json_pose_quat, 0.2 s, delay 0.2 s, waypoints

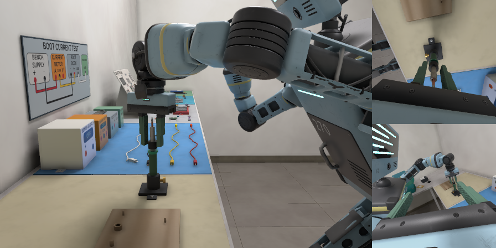R 365 -286 357, 27 96 -8, 95 -27 -12, 110. L 590 65 132, 0 0 -100, 92 -39 0, 32. Camera 513 830 336, -1 -98 -21, -100 1 0
{"right": {"position": [0.365, -0.286, 0.357], "rotation": [0.441, -0.611, -0.410, -0.514], "gripper": 0.110}, "left": {"position": [0.590, 0.065, 0.132], "rotation": [0.000, 0.835, 0.551, 0.003], "gripper": 0.032}}

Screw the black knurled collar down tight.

{"right": {"rotation": [0.440, -0.611, -0.409, -0.515]}, "left": {"rotation": [0.000, 0.676, 0.737, 0.003]}}
